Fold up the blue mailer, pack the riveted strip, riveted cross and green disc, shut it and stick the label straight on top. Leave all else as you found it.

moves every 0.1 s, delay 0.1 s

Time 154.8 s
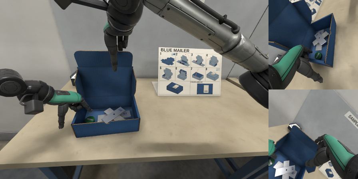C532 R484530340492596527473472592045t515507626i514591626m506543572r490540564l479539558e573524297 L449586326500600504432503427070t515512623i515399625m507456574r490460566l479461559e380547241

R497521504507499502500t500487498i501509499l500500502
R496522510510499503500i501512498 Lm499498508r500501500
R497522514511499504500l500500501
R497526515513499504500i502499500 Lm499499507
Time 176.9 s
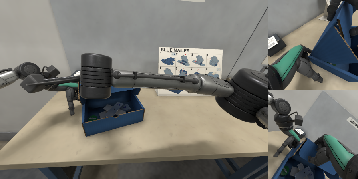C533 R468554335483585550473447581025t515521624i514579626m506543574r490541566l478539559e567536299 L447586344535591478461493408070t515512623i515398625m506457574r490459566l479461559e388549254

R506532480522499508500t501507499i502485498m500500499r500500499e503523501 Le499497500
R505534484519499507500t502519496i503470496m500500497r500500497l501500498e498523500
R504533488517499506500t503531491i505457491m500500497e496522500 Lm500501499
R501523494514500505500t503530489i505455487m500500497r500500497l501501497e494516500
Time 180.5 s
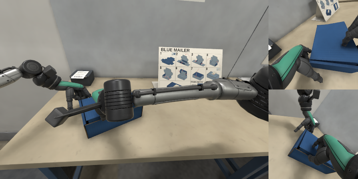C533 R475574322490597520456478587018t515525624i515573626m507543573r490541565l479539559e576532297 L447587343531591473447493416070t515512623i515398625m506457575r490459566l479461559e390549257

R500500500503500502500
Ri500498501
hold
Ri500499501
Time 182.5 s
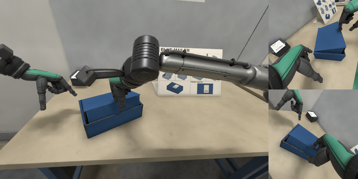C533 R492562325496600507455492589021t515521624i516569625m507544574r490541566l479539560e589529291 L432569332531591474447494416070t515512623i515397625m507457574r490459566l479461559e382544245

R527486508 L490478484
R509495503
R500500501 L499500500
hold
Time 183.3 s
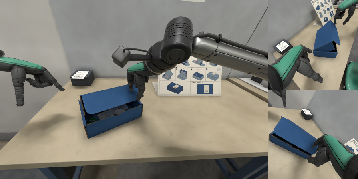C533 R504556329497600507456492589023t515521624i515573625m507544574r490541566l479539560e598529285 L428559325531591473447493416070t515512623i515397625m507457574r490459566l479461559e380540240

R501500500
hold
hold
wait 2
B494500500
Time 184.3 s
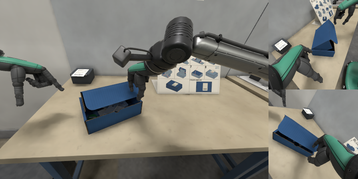C533 R504556328497600506456493589023t515521624i515573625m507544574r490541566l479539560e598528284 L428559324531591472446493416070t515512623i515397625m507457574r490459566l479461559e380540239

B476500500
R499504505
hold
hold
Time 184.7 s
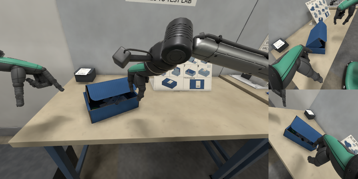C532 R504555329497600508456491589023t515521624i515573625m507544574r490541566l479539560e598529287 L427558325531591474447494416070t515512623i515397625m507457574r490459566l479461559e379541241

hold
hold
hold
hold
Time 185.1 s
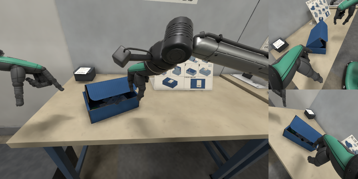C532 R504555329497600508456492589023t515521624i515573625m507544574r490541566l479539560e598529286 L428558324531591473447493416070t515512623i515397625m507457574r490459566l479461559e380540241

hold
hold
hold
R495502502512499507500t500496500i500504500 L515489511500505509500t500497501i500503501
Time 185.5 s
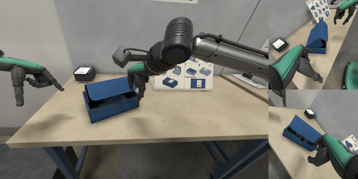C533 R504556329497600507456492589023t515521624i515573625m507544574r490541566l479539560e598529285 L428559324531591473447493416070t515512623i515397625m507457574r490459566l479461559e380540240

R489505506524498513500t500491500i500509500 L529479523500509517500t500491502i500505501
R487507508531497517500t500486500i500514500 L541472531500512522500t500490501
R486506508531497518500t500485500i500514500 L540473530500512523500t500496501i500503500
R485506506531497518500t500490500 L539475528500512522500t500498500i500502500
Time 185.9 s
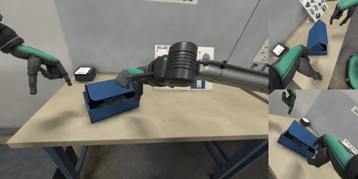C533 R501557332484593533458463583035t515513624i515581625m507544574r490541566l479539560e603534283 L436552332511595471441483421060t515505625i515402626m507457574r490459566l479461559e389534254

R484507505531497518500e504533497 L537479526500511520500i500500499e555467538
R484508505531498517500e497536501 L536488524501508516500t500492501i500506501r500500499
R484508505530498517500e491540503 L535497520501506512500t500480501i500519501m500500497r500500497l500499498
R483508507526498516500e486537506 L533508516501503507500t500501500i500501500m500500501r500501500l500500501
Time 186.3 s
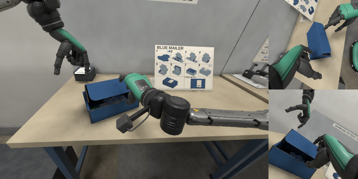C533 R494559337464565567469424557049t515503624i515590625m507544574r490541566l479539560e604547282 L449544342481594471437466430056t515502625i515405626m507457574r490459566l479461559e410522270

R483507511521499513500 L531515512t500506499i500494499r500500501l500500501
R483504516514500508500 L524519504
R484500520 L516517496
R490493514 L508511494
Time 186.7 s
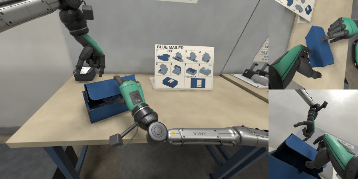C533 R487560342455536582483407532049t515503624i515590625m507544574r490541566l479539560e598559284 L461549347474593472437462432055t515501625i515405626m507457575r490460566l478461560e420522275

R497488503499500500500 L503504496
R503484495498500499500
R505483493498500499500e507487498
R505483494498500498500
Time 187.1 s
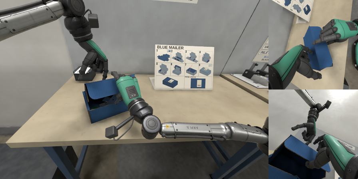C533 R485556345455536582483407532050t515502624i515590625m507544574r490541566l479539560e596558286 L464552345475593473437463432057t515502625i515404626m507457575r490460566l478461560e418524275

R503483495498500498500
R503484496497500498500
R503484496497500499500
R502484498497500499500t499502501
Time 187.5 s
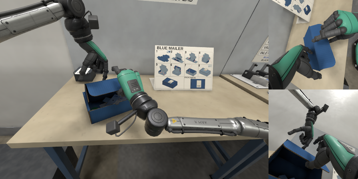C532 R487550343455540580481408534050t515502624i515590625m507544574r490541566l479539560e598553286 L464552346475593473437463432057t515502625i515404625m507457575r490460566l478461560e418524275

R500483500498500498500
R499484501498500498500
R498486502t499503500
R499492502
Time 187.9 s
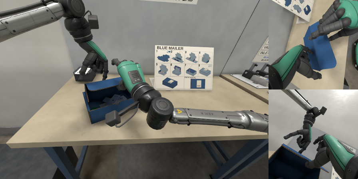C532 R487544343456543579479410538051t515501625i515590625m507544574r490541566l479539560e598550286 L464552346475593473437463432057t515502625i514404625m507457575r490460566l478461560e418524275

Rt500503500 Li501500500
R500498500500500500500t500503500
hold
Rt500503500 Li502500500
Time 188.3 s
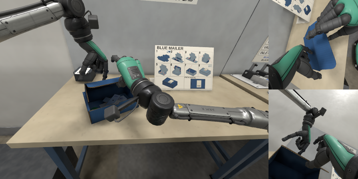C532 R487542343456544579479410538050t515502624i515590625m507544574r490541566l479539560e598549287 L464552346475593473437463432057t515502625i514404625m507457575r490460566l478461560e418524275

hold
L496494499
L490482497
L483474494499501500500
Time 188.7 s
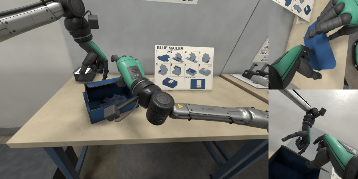C533 R487542343456544578479410538048t515504624i515590625m507544574r490541566l479539560e598549287 L463551345475593473437463432057t515502625i515404625m507457575r490460566l478461560e418524275

Rt500499500 L478476489i499500500
R499498503e498495502 L473483483498501499500
R496496509 L468490477498500498500e470501484
R494492514499499499500t500499500 L465495473497500498500e466503480
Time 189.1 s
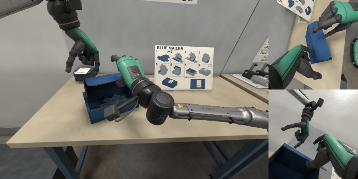C533 R486541343456544579479410538048t515504624i515590625m507544574r490541566l479539560e598548287 L455542342475593472436462433057t515502625i516404625m507457575r490460566l478461560e414521272

R493489517496497498500 L464497471497501498500e467503479
R493485520494495496500 L468501472497502499500
R492478525493494495500 L474505476498503500500
R490476528492493494500 L483514481499504501500
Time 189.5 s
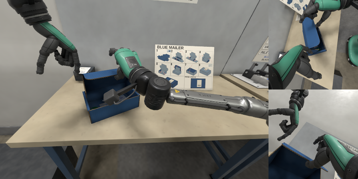C533 R484537350455549575475413542050t515503624i515590625m507544574r490541566l479539560e596543288 L441541331477592469434462435057t515502625i515404625m507457575r490460566l478461560e401522263

R489476531492493494500 L492523487500506502500
R488479532492493494500 L500529493501508503500
R487481533493493494500e480466505 L506531497501508503500
R486484534493493494500t499501500 L509528501502507503500
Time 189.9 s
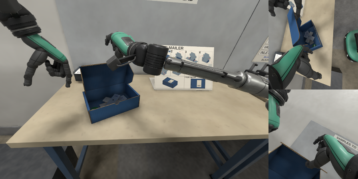C533 R479529362452560564464420548050t515502624i515590625m507544574r490541566l479539560e590533291 L437549325472592471430460440057t515502625i515404625m507457575r490460566l478461560e394528259

R486486535493494493500 L510522505502506502500
R486490535493494493500 L511516508501504502500e505501505
R488491533494495494500e465472501 L511511510501503501500
R490492531496496495500e465490506 L511508511501502501500
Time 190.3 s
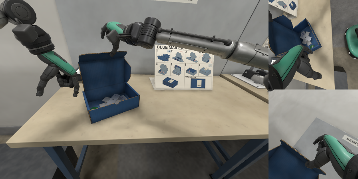C533 R473524374452571552452429552050t515502624i515590625m507544574r490541566l479539560e579517292 L440559327467591476427459445057t515502625i515404625m507457575r490460566l478461560e394531260

R490496528496496495500t499502500 L512508512501502501500
R490497523497496496500 L513507513
R493500513 L513509513500502501500
L512508513501502501500
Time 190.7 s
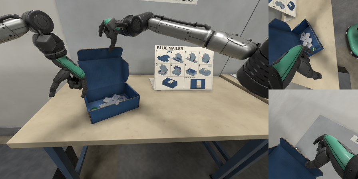C532 R468523385453577544444436553050t515503624i515590625m507544574r490541566l479539560e565518296 L445563332465591477426458447057t515502625i515404625m507457575r490460566l478461560e398531264

L512508512501502501500
R501500499500500500500 L511507510
L507504507500501500500
hold
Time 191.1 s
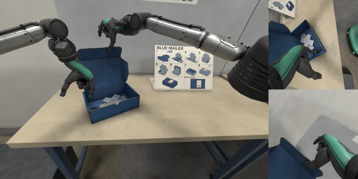C532 R468523386453577544444436552049t515503624i515590625m507544574r490541566l479539560e563519296 L450566337463591479425458449057t515502625i515404625m507457575r490460566l478461560e403532268

hold
hold
hold
L504512500499501507500
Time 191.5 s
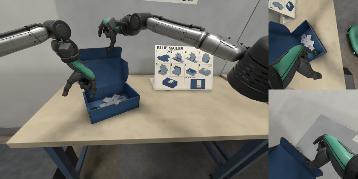C532 R468523386453577543444436553049t515503624i515590625m507544574r490541566l479539560e563519296 L450567337463591479425458449057t515502625i515404625m507457575r490460566l478461560e404532269

R500499500 L507525501497503514500
L507532505495504517500
L503529510495503515500
Rt500501500 L500525510497502511500
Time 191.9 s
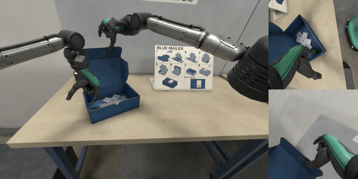C532 R468523386453577543444436553049t515503624i515590625m507544574r490541566l479539560e563519296 L451574338450583477431445453057t515502625i515404625m507457575r490460566l478461560e410533273

L499520507498502507500
L499516504
L499513502
L499508501
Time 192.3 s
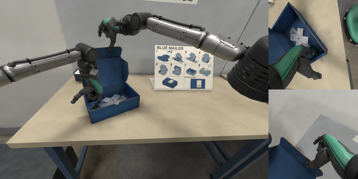C532 R468523386454577543444436553049t515503624i515590625m507544574r490541566l479539560e563519296 L451583341440576475436436457057t515502625i515404625m507457575r490460566l478461560e416535276

hold
L499502499500500501500
Rt500501500
Rt501500500
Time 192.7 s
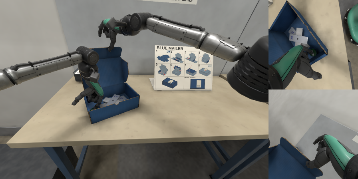C532 R468523387453577543444436553049t515503624i515590625m507544574r490541566l479539560e563519296 L451584342440576476436436457056t515502625i515406626m507457575r490460566l478461560e416536277

Rt501500500 L501501499i500497500
Rt500500501 L506501497
Rt499500500 L510501495e503497501
L512501494i501495499e503496501
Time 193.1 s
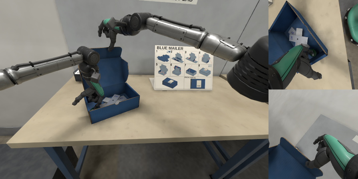C532 R468523387453577543444436553050t515502624i515590625m507544574r490541566l479539560e563519296 L452584341440576476437436456055t515502625i514407626m507457575r490460566l478461560e416536277

L513500494
Rt500501500 L513500494i502494499
L510495494i502493499
L504486496500500499500i501495499
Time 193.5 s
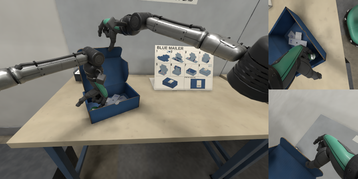C532 R468523386453577543444436553050t515502624i515590625m507544574r490541566l479539560e563519296 L457584339440576476437436456057t515502625i515405626m507457575r490460566l478461560e418535277

Rt500501500 L497475495501499494500i500501500
Rt501501500 L489467492503497489500i499503500
L483463489505496484500
L480462488505496482500i499502500
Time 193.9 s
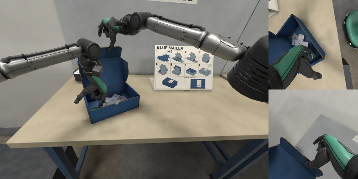C533 R468522386453577543444436553050t516503624i515590625m507544574r490541566l479539560e563519296 L456576337446581476433441455058t515502625i516402625m507457575r490460566l478461560e413533274

L483470490504497486500
L491484495502498493500
hold
hold
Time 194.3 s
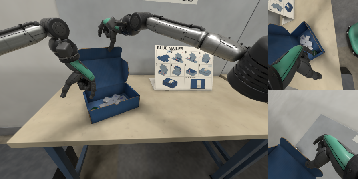C532 R468522386453577543444436553050t516503624i515590625m507544574r490541566l479539560e563519296 L451565334463591480425458449057t515502625i515404625m507457575r490460566l478461560e402532268

hold
hold
Rt500501500
L500500500
hold
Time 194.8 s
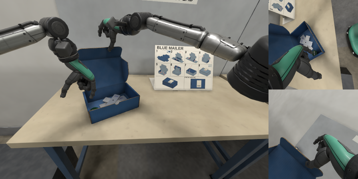C533 R468523386453577543444436553049t516503624i515590625m507544574r490541566l479539560e563519296 L451565334463590479425458449057t515502625i515404625m507457575r490460566l478461560e402532268

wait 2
R491502509502503502500t499502500i500498500 L488497491t500506500i500495500e489497491
R483504518504505504500t499511500i500489500m500499499r500500498l500501499 L476494484500500499500t500510498i500491498e479497482
R480505521504505504500t500524499i502477499m500500497r500500497l501500498 L466493482500497497500
R486502519504505503500t502535495i503467495l501500497 L465495487500493495500
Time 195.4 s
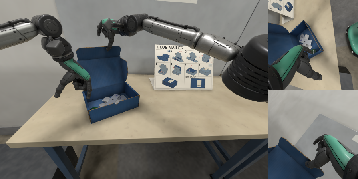C533 R465523390453575547447434553046t516504624i515587625m507544574r490541566l478539559e558519297 L446564330463591479425458449064t515507624i515399625m507457575r490460566l478461560e398531264

R494501512t500496500i500507500m500500501r500500501l500500501 L463497493501487492500i500498500
R500499503t499483500 L461499498501483490500
R508497487499501499500t498475502l500500502e518481494 L459499501501480488500
R516496472497502498500t499490500e534464486 L458501503501479487500
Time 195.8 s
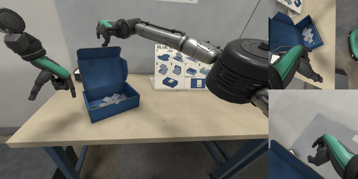C533 R462524395453572551451431553030t516516624i516579626m507544574r491540565l479539559e552521297 L432563327476594476430466437072t515512623i515394623m507457575r490460566l478461560e389534254

R525501459495503496500t500499500e545462482 L458499502502478486500
R528509452493503494500e546473482 L458501501502478486500
R528511447491502494500e546481481 L458501502502479487500
R526508443490502495500e543484479 L460501503502480488500
